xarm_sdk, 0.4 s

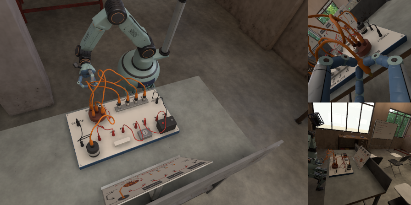R 168 -435 123, 96 -11 -24, -26 -35 -90, 13, tips 0 -14 130, 15 8 130, -11 6 130. Base. Camera 1004 -530 1047, -52 33 -79, 43 90 10
arm.set_servo_cartesian([168.3, -435.1, 123.3, -105.0, -21.5, -90.7])
arm.set_gripper_position(75)
arm.move_thumb(0.0, -13.7, 130.3)
arm.move_index(15.0, 8.0, 130.4)
arm.move_middle(-10.7, 5.8, 130.2)
base.move(0.0, 0.0, 0.0)

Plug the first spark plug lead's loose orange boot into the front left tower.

arm.set_servo_cartesian([221.9, -436.2, 113.3, -104.8, -21.0, -94.3])
arm.set_gripper_position(1)
arm.move_thumb(0.5, -8.2, 126.2)
arm.move_index(-2.1, -1.3, 118.3)
arm.move_middle(2.3, 7.8, 122.2)
base.move(0.0, -0.2, 0.0)
